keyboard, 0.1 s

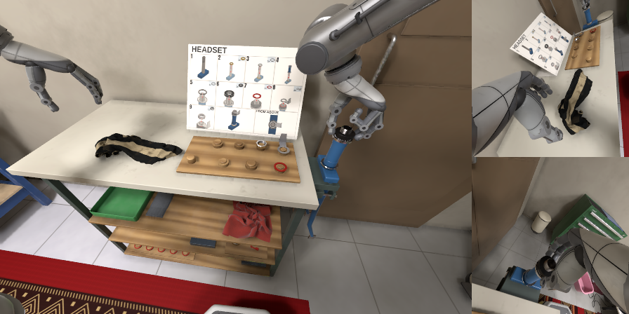R 282 256 383, 0 100 0, 96 0 -27, 45, tips 13 19 134, 26 81 136, 7 80 136, -12 47 60. L -434 215 457, 0 100 0, -82 0 -57, 81, tips 11 -2 134, 25 -100 136, 7 -100 135, -11 -100 131. Base. Head 5 42. Camera 391, 0 67 74, 100 0 0

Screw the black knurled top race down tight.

R> q11 z7 thumb 0 1 0 ring 1 -1 2 L> x1
